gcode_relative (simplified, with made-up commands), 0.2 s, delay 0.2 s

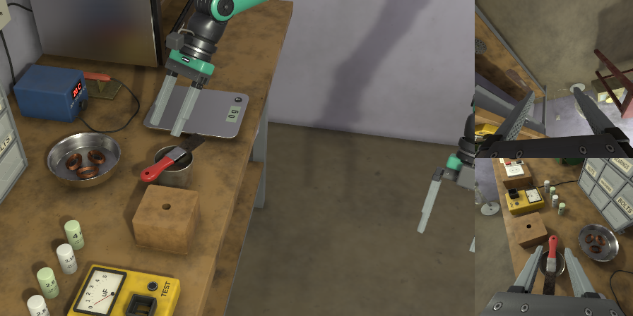R 399 -338 994, 62 -11 -77, -17 -99 0, 44. L 330 199 902, 48 0 -88, 0 100 0, 80. Base. Camera 1117 214 1711, -65 -36 -67, -48 88 0

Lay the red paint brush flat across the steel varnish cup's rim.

M2
